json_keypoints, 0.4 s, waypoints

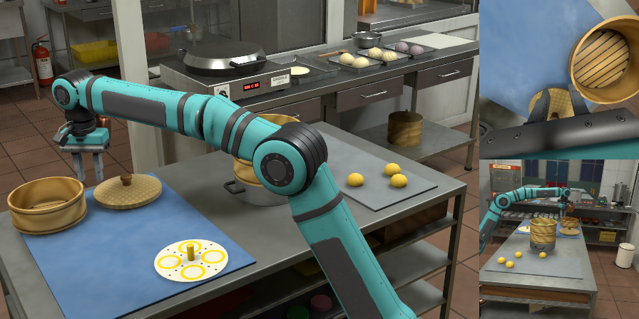R 824 346 127, 0 0 -100, 69 72 0, 36. Base. Camera -434 774 736, 75 -52 -42, -59 -81 -4
{"arm": {"points": [824.3, 346.3, 246.9, 804.8, 325.6, 127.0, 843.5, 366.2, 126.8]}, "base": [0.0, 0.0, 0.000]}

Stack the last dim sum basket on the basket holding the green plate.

{"arm": {"points": [838.5, 376.2, 233.2, 819.1, 356.2, 113.2, 857.9, 396.7, 113.3]}}
